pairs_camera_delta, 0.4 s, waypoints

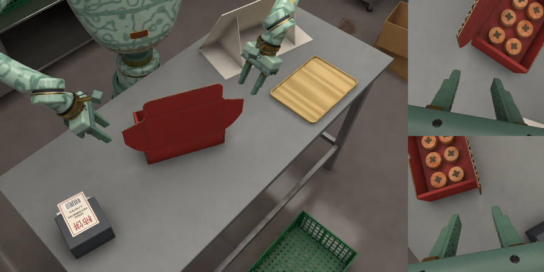R -271 -14 1133, 47 43 77, 25 77 -59, 45. L 134 -153 1245, -34 75 57, -64 -63 44, 45. Base. Camera 1113, 0 -59 -81

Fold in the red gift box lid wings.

R: position x=+0 y=+0 z=+0 | L: position x=+15 y=+20 z=-28 rotation rx=-2.2 ry=+7.9 rz=+14.3 | base forward=+0 left=+0 turn_left=+0.0
